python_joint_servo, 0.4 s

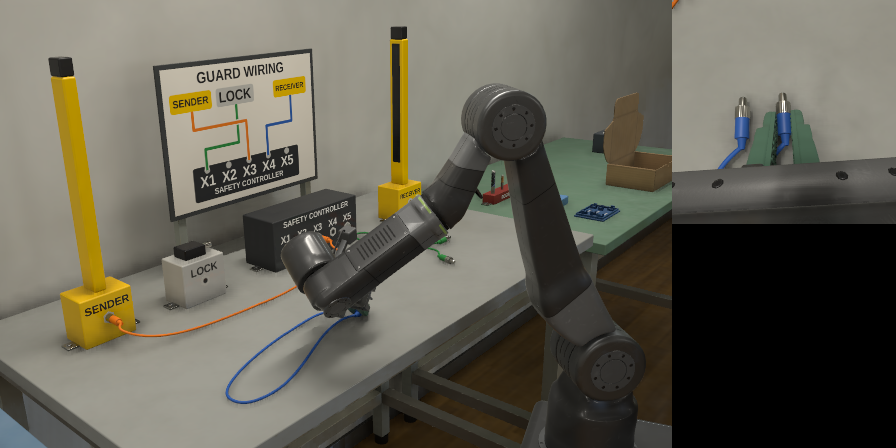R joints -31 31 95 -37 87 138, 474 29 18, -5 -74 -68, -100 7 0, 12. Torso joints 261. Base. Camera 4 1111 569, 41 -86 -31, -91 -42 -3
arm.servo_j([-0.535, 0.533, 1.655, -0.652, 1.520, 2.403])
arm.gripper.move(0.012)
torso.move(0.261)
base.move(0.000, 0.000, 0.000)

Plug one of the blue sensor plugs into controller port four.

arm.servo_j([-0.487, 0.382, 1.702, -0.757, 1.473, 2.189])
arm.gripper.move(0.000)
